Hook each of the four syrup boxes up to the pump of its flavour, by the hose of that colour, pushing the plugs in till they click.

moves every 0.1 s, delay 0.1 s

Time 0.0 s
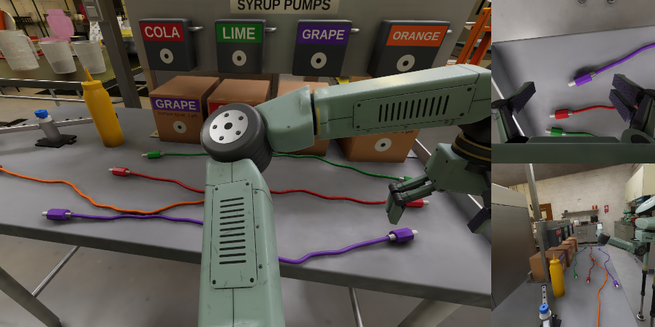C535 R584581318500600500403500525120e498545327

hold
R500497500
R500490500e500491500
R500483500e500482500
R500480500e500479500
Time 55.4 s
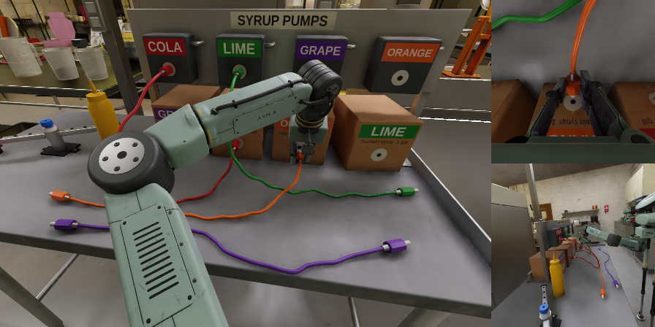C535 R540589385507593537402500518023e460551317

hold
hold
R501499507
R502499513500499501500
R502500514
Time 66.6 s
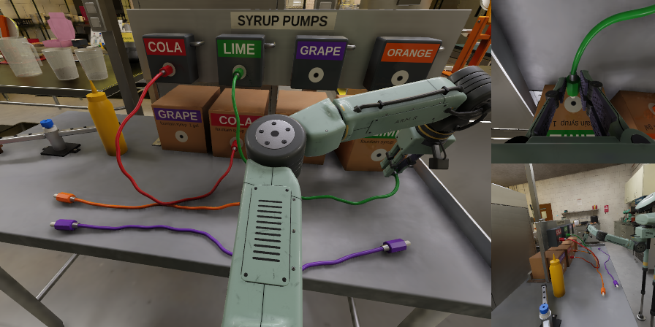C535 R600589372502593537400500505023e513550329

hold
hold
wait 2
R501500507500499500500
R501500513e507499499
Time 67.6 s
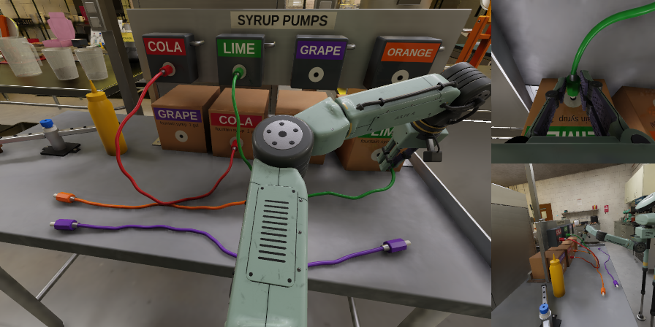C535 R601589378501593537400500503023e516551329

R501500506
R501500505
hold
hold
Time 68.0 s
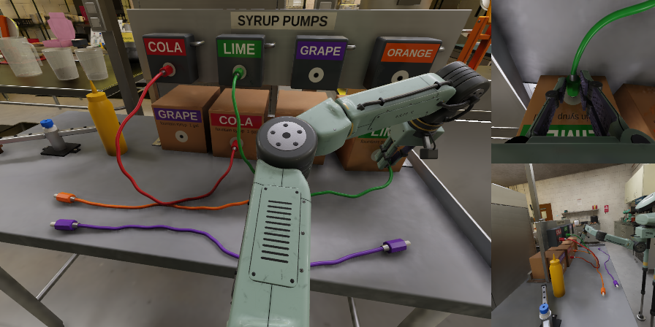C535 R601589381501593537400500503023e517551329

hold
R500500505
R501500510502500499500
R501500512503500499500
R501499511503500500500
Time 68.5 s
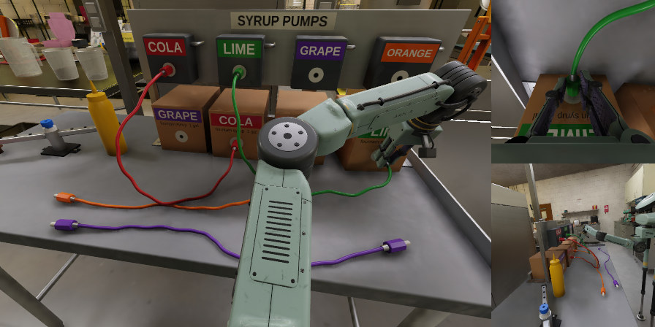C535 R601589383501593537400500503023e518551329

R501499512
R501499512504500499500
R501499510
hold
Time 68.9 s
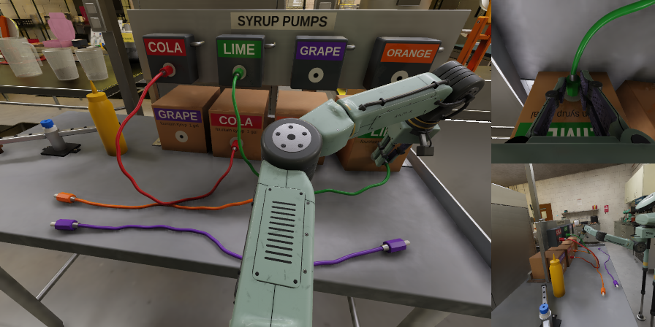C535 R601589385500593538400499503023e519552329

R500500509503500499500
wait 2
R499500504501500499500
R499500499499500499500
R499500498
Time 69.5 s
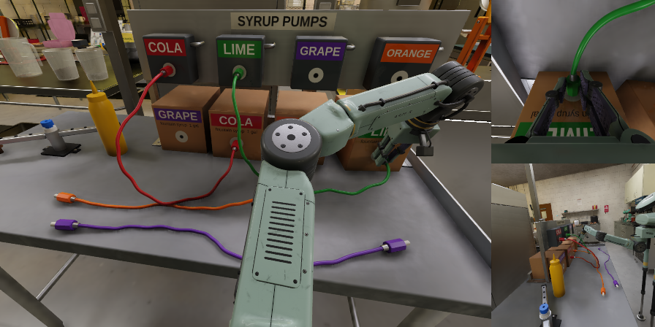C535 R601589385501593538400500503023e519552329

R499500499499500500500
R499500499
hold
R499500499499500501516
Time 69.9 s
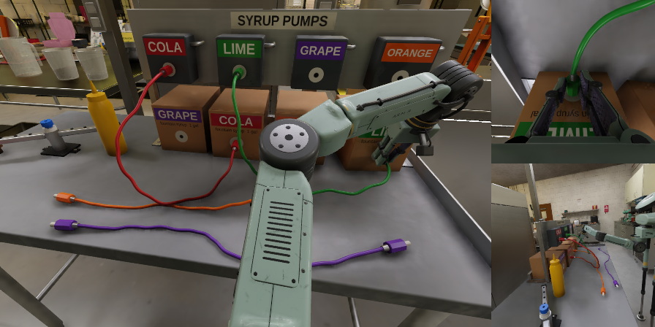C535 R601589384501593537400500503023e518552329

hold
hold
hold
hold
hold
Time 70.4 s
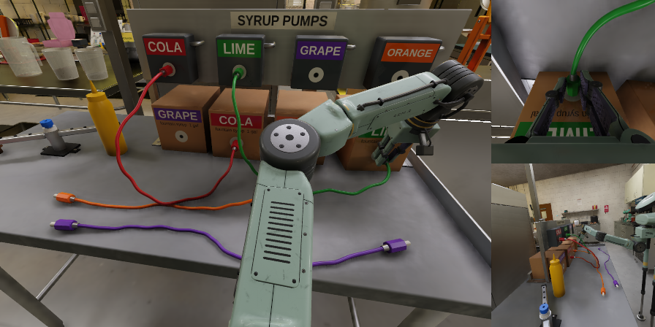C535 R601589384501593537400500503023e518552329

hold
hold
R500499499
R500494498
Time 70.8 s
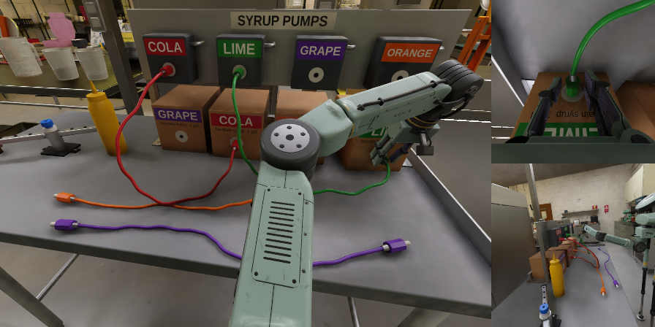C535 R601589384501593537400500503040e519552329

R500487495
R498481489500505500500e492488496
R496478482500510499500
R492484475500515499500
